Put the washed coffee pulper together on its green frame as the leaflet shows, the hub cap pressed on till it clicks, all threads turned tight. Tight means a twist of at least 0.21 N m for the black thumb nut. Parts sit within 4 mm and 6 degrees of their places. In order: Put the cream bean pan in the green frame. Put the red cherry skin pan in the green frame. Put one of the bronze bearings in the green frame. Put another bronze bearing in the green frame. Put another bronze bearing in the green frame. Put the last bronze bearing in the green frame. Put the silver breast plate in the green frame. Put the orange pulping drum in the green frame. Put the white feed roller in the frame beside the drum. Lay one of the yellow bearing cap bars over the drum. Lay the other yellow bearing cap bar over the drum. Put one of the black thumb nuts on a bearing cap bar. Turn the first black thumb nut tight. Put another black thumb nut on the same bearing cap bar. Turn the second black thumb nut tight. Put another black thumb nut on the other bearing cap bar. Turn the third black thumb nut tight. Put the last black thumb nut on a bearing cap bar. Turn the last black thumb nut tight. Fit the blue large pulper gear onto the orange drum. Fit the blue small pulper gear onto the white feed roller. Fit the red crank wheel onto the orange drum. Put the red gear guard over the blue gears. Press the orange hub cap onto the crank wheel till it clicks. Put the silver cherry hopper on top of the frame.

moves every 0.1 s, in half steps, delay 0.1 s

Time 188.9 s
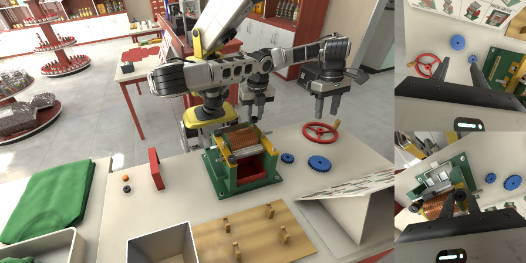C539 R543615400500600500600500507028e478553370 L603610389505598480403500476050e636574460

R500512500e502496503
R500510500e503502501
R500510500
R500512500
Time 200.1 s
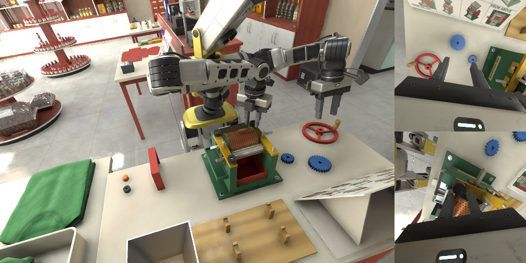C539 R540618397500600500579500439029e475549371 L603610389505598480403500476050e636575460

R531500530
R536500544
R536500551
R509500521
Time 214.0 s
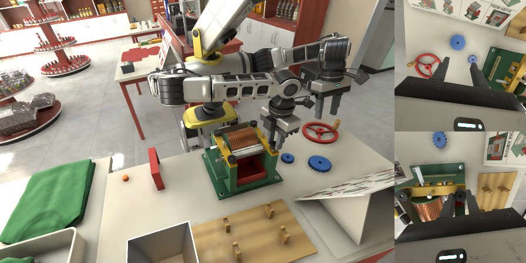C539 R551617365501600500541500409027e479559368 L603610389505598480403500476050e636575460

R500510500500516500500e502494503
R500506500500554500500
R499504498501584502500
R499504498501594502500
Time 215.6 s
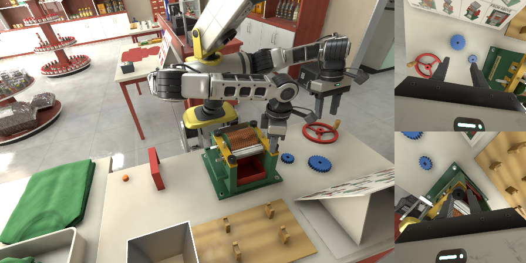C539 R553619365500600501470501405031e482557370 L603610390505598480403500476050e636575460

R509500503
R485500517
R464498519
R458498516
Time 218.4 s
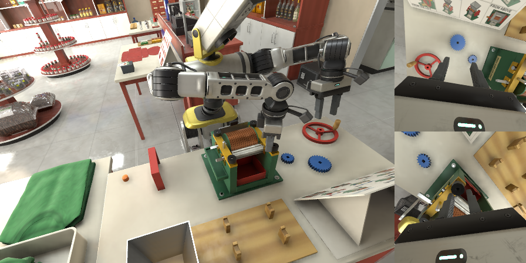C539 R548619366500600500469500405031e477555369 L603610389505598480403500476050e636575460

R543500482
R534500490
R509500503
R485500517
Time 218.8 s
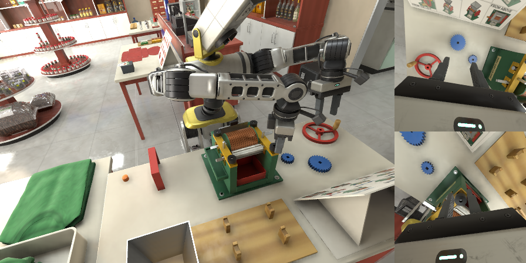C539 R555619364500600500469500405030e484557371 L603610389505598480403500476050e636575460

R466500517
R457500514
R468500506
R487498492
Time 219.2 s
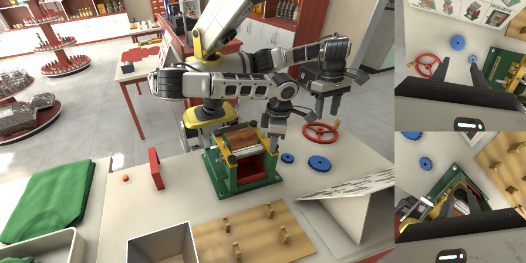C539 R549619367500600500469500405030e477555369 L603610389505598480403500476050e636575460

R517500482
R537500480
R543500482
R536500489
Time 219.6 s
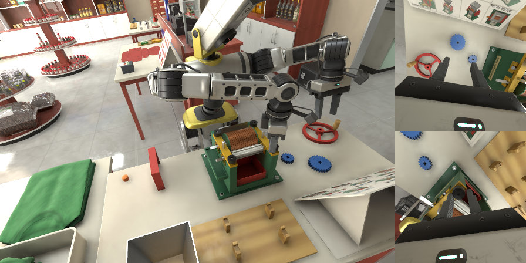C539 R551619365500600501470501405032e480556370 L603610390505598480403500476050e636575460

R509500503
R485500517
R464500519
R457500514
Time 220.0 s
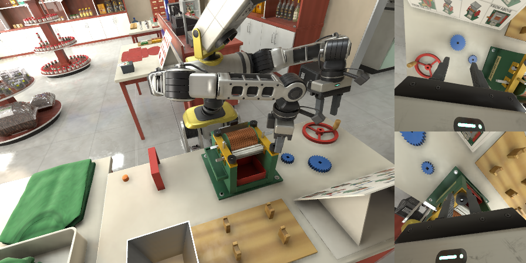C539 R554619365500600500469500405031e482556370 L603610389505598480403500476050e636575460

R468500506
R489498490
R517500482
R537500480
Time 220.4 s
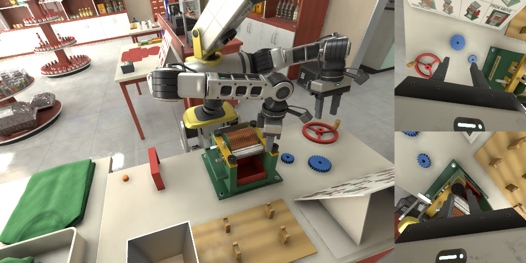C539 R548619366500600500469500405031e477556369 L603610389505598480403500476050e636575460

R545500480
R536500489
R509500503
R485500517
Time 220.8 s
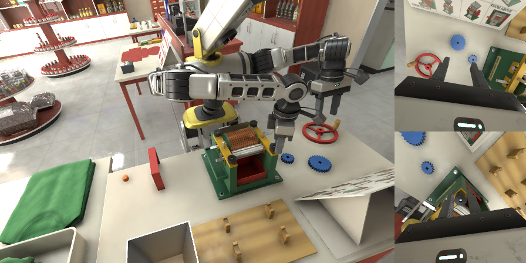C539 R555619364500600500469500405030e484557371 L603610389505598480403500476050e636575460

R464500519
R455500515
R467500505
R489498490
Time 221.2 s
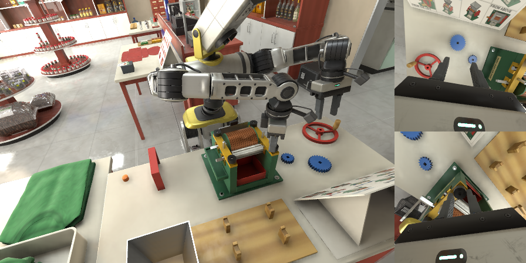C539 R548619367500600500469500405030e476555369 L603610389505598480403500476050e636575460

R518500484
R537500480
R545500480
R536500489
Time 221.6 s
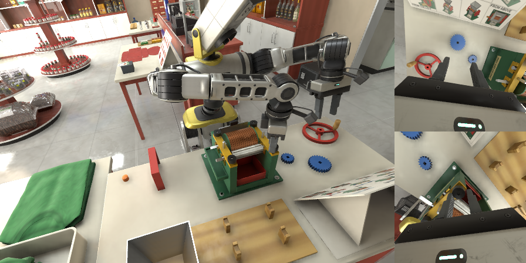C539 R552619365500600501470501405032e482557370 L603610390505598480403500476050e636575460

R509500503
R488500515e486486500
R486500512
hold
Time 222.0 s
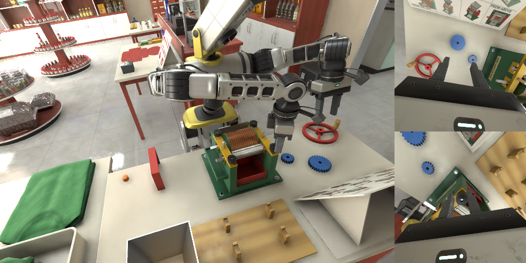C539 R554619365500600499469500405030e482556371 L603610389505598480403500476050e636575460

R499500506
hold
R496500505
R479500509
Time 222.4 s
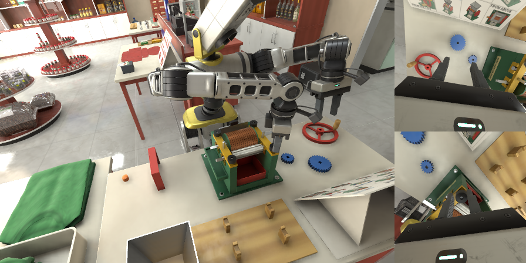C539 R553619366500600499469499405031e481556370 L603610389505598480403500476050e636575460

R463500512
R467500505
R487498492
R517500482
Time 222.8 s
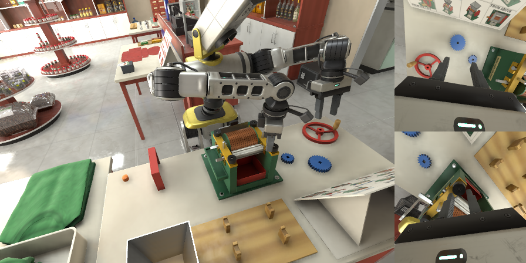C539 R547619367500600500469500405030e476554369 L603610389505598480403500476050e636575460

R538502482
R545500480
R536500489
R509500503
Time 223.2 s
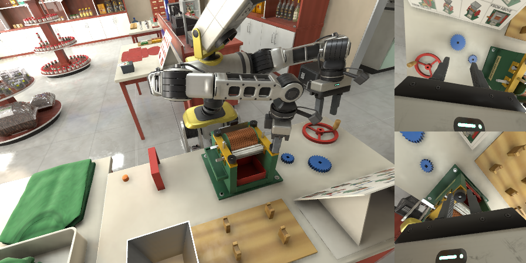C539 R554619365500600501469501405031e482557370 L603610390505598480403500476050e636575460

R485500517
R465498516
R457500514
R469500504
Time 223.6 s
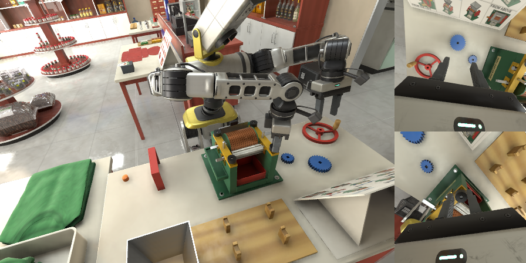C539 R551619366500600500469500405030e480556370 L603610389505598480403500476050e636575460

R489500490
R517500482
R537500480
R552500481
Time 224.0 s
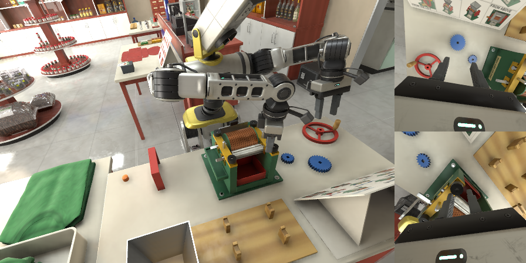C539 R548619366499600501470501405032e479556370 L602609390505598480403500476050e636575460

R543502486
R513500501
R484500515
R465498516
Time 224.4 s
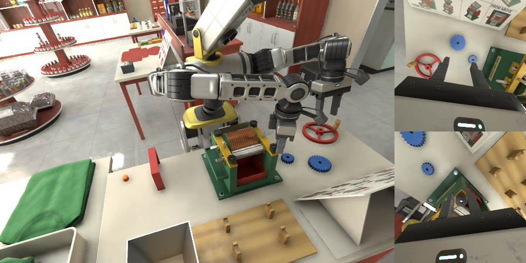C539 R555619365500600500469500405030e482556370 L603610389505598480403500476050e636575460

R458500516
R467500505
R489500490
R517500482
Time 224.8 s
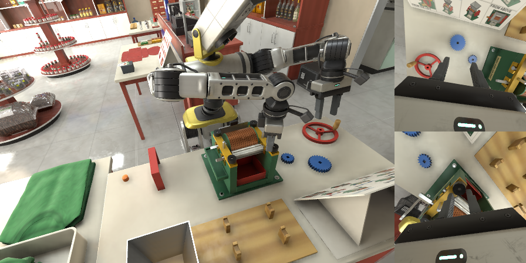C539 R548619367500600500469500405030e476555369 L603610389505598480403500476050e636575460

R537500480
R549500480
R541502485
R513500501
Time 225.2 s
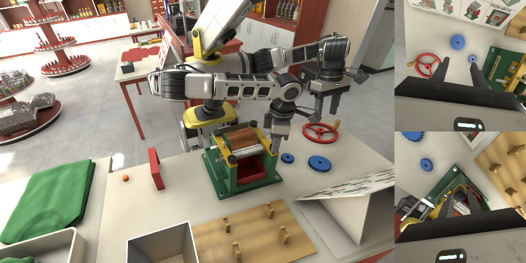C539 R553619365499600501470500405031e482557370 L603610390505598480403500476050e636575460

R485500517
R464498519
R455500515e457482490
R467500505e470486494
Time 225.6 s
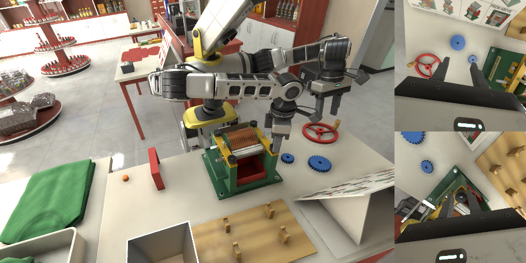C539 R550619366500600500469500405031e477555369 L603610389505598480403500476050e636575460

R489500490
R517502482
R537502480
R549500480
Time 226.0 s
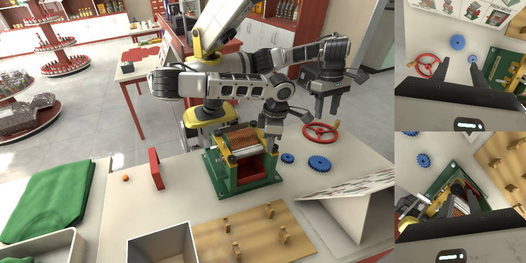C539 R549619366499600501470501405032e480556370 L602610390505598480403500476050e636574460

R541502485
R514500500
R488500515
R479498509
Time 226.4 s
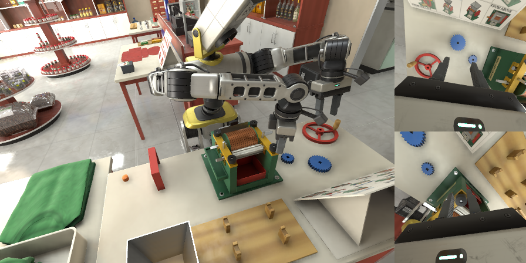C539 R555619365500600500469500405030e482556371 L603610389505598480403500476050e636574460

R479500501
hold
R496500498
hold
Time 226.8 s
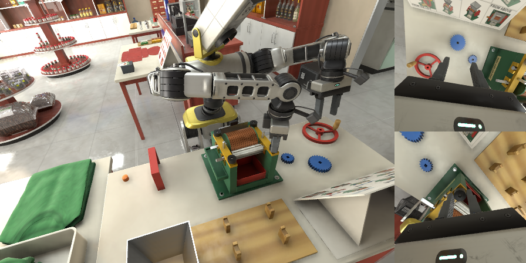C539 R552619365500600500469500405030e480556370 L603610389505598480403500476050e636574460

hold
R499500498500500500470
hold
hold
hold
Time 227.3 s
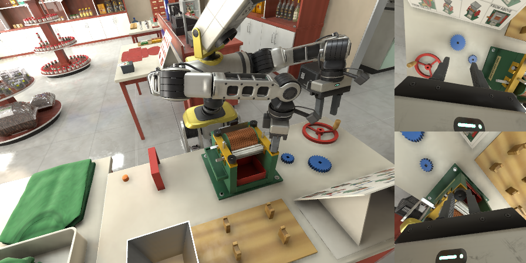C539 R552619366500600500469500405028e480556370 L603610389505598480403500476050e636574460

R498500497500518500500
R498500497500550500500
R499500496500572500500
R501500494498578501500
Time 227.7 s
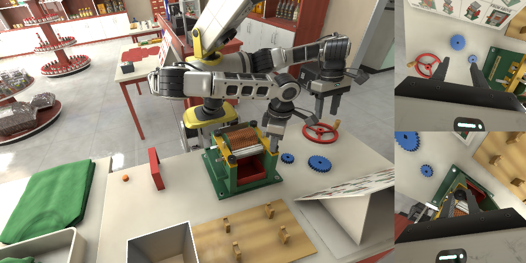C539 R551619366500600501442501419027e480554370 L603610389505598480403500476050e636574460

R500500500500488500500
hold
hold
hold
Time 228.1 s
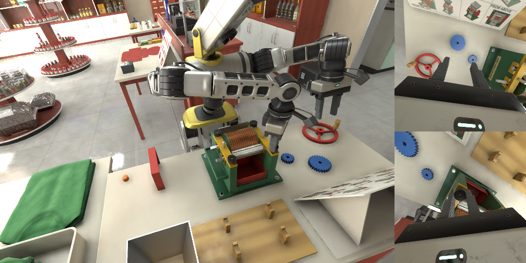C539 R551619366500600501446501416026e480555370 L603610389505598480403500476050e636574460

hold
R500500500500528500500
R500500500500552500500
R500500500500540500500
R500500500500518500500
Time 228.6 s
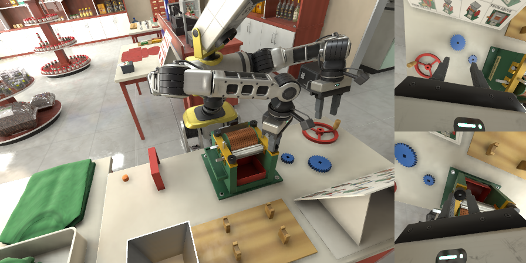C539 R551619366501600500429501429027e480554370 L603610389505598480403500476050e636574460

hold
hold
R499500498500502500540
R499500498500502500540
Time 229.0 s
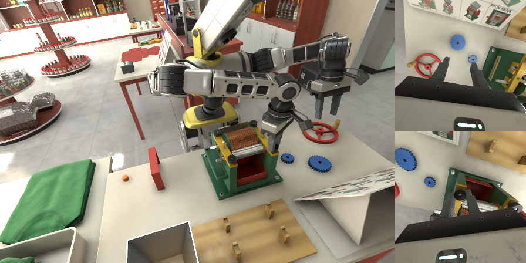C539 R551619366501600500427501432047e480553371 L603610389505598480403500476050e636574460

R500500500500502500540
R500500500500500500529
hold
hold
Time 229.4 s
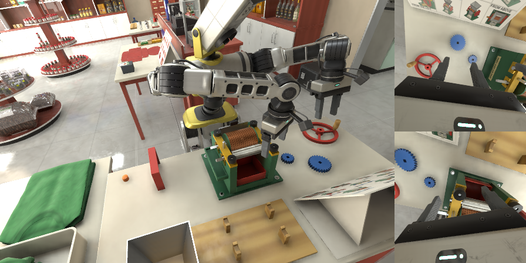C539 R551619366501600500427501432096e480553371 L603610389505598480403500476050e636574460

R500498500
R502484499
R502470496499498498500
R509478485494496494500
R516492470491494489500
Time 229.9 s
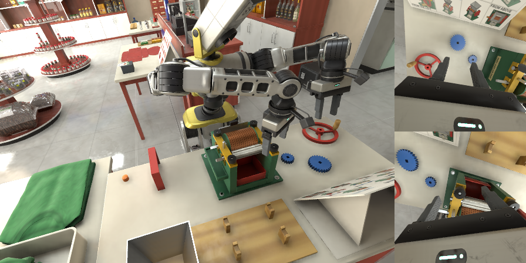C539 R552615365502600499427501431096e479552371 L603610389505598480403500476050e636574460

R529508453485494484500
R536516438479494478500
R541518431476492475500
R541518428475490473500
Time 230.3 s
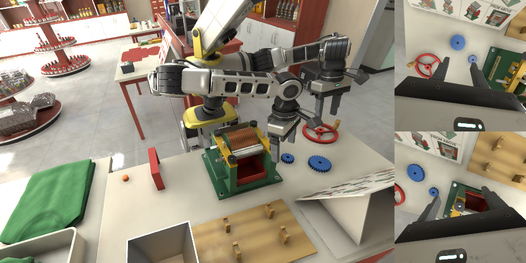C539 R558617354515598487431501428096e479555370 L603610389505598480403500476050e636574460

R541518431475490473500
R538516434476492475500e498514494
R530512447481494482500e501510497
R521508467487496487500e501510497
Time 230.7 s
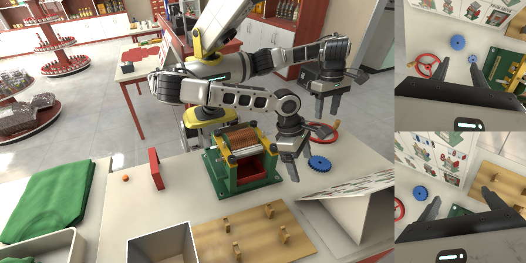C539 R566620340532591474435501424096e478558368 L603610389505598480403500476050e636574460

R511504483493498493500e498508497
hold
R502500499499500498500
hold
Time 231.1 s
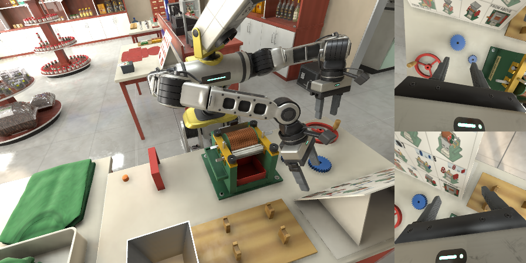C539 R569621336539587469437500422096e478559368 L603610389505598480403500476050e636574460

R500500500 B499500500
B491500500
B476500500
B461500500
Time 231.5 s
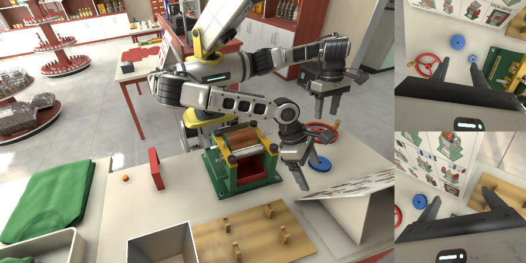C539 R569622336539587469437500422096e478559369 L603610390505598480403500476050e636574461

B452500500
B450500501
B456500501
B469500500
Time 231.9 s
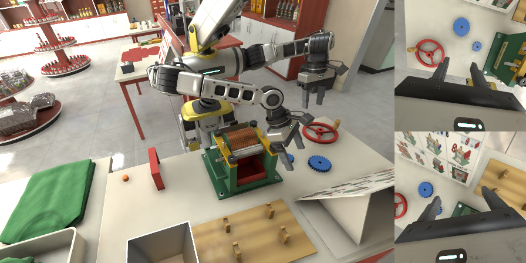C539 R565621356539587469437500422096e474559388 L599610410505598480403500476050e632574480

B486500500
B498500507
B503500521
B502500538
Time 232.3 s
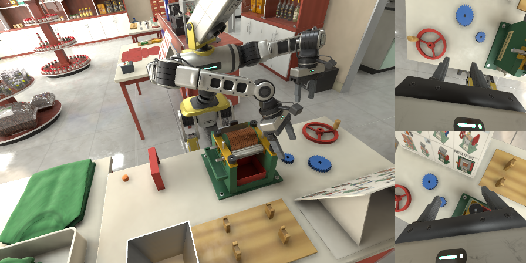C539 R565621365539587469438500421096e475559395 L598610419505598480403500474050e630574492

R502498503 L502500503 B500500553
R502500503 L502500503 B499500561
B499500564
B500500562
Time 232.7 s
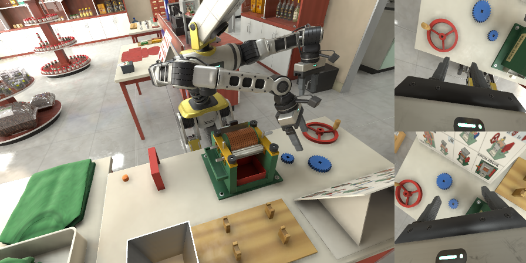C539 R582621375543587475450500413096e487559393 L607610434508598481408500461050e628575509

R500500500 B500500554
B500500541
B500500525
R499500498 L499500498
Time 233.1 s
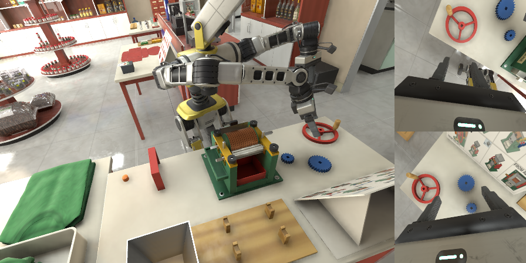C539 R599621391547587483465500406096e503559392 L614610452511598483416500446050e623575530

R498500497 L498500497
hold
hold
hold
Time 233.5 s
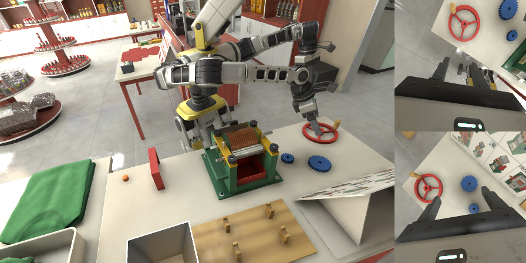C539 R600621392547587483466500406096e504559392 L614610454511598483416500445050e622574531

R504516495 L506516491503504501504
R508536487 L514534477504506502500
R514558481 L522554464507510503500
R520572475 L529568457509512503500
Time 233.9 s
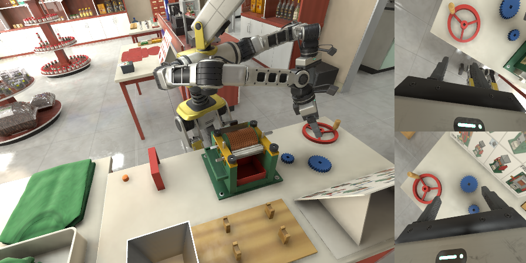C539 R601625391547587483466500406096e505562392 L615613451510598484415500447054e623574529

R520580472 L532576453510514505500
R521584470 L534580449509516506500
R519580471 L533580448508516505500
R517574475 L533578448509514503500e509496422
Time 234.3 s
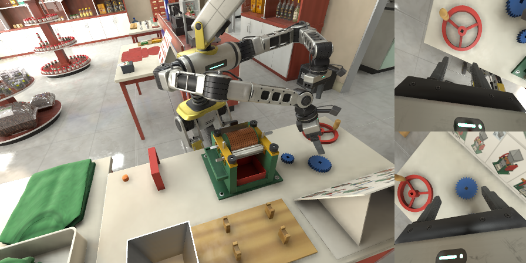C539 R606644384547587484466500406096e511579394 L623632440504600492409500458054e627572514

R514556481 L530576451509514503500e506502425
R510538486 L530570454508514505500e502508430
R506518494 L523554466507510503500
L515536476504508502500
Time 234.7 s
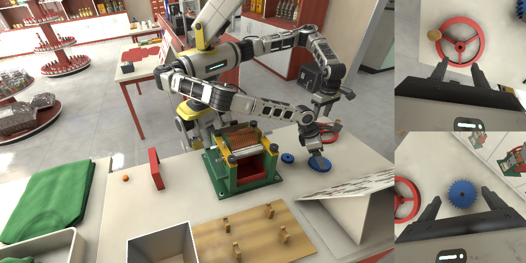C539 R608655380547587484466500406096e514587397 L630648430500600499405500468054e627574498

L507518488
hold
hold
hold
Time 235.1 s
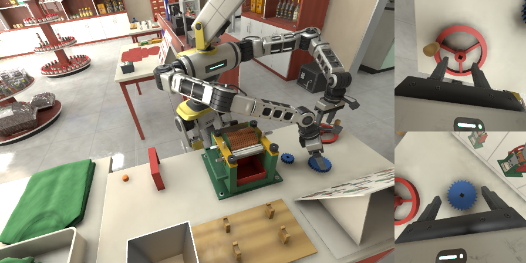C539 R609655380547587483466500406096e514587397 L631651427500600500405500470054e627575496

L502500499
R500510500
R500526500500502500500
R500536500
R499534498
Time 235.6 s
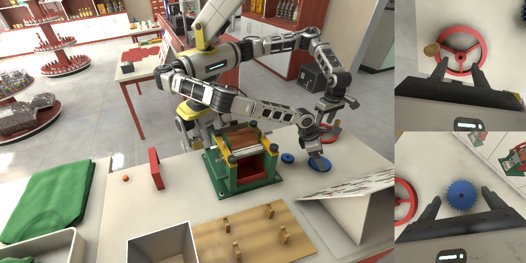C539 R609659380547587483466500406096e515590399 L631651427500600500405500470054e627575496

R499522498
R500510500
hold
hold
